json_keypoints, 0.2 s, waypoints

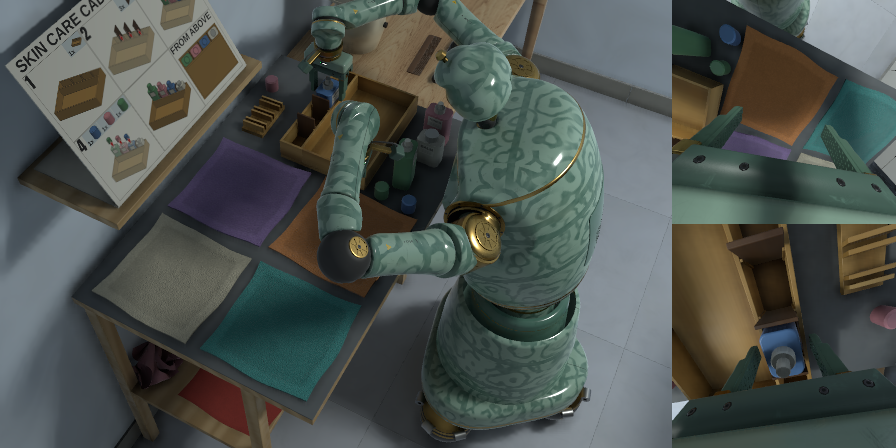R 588 -223 81, 0 1 -100, 99 -17 0, 68. L 406 162 187, 0 0 -100, 0 100 0, 110. Base. Camera 120 1198 1481, 18 -58 -79, -95 -31 1
{"right": {"points": [587.2, -224.0, 200.8, 544.3, -215.9, 80.7, 630.9, -230.9, 80.9]}, "left": {"points": [406.4, 162.2, 307.1, 406.1, 227.2, 187.1, 406.3, 97.2, 187.1]}, "base": [0.0, 0.0, 0.000]}

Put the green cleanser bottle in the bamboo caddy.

{"right": {"points": [586.3, -223.7, 215.1, 543.5, -215.6, 94.9, 630.2, -230.6, 95.2]}, "left": {"points": [406.3, 162.2, 307.1, 406.1, 227.2, 187.2, 406.2, 97.2, 187.1]}, "base": [0.2, 0.1, 0.000]}
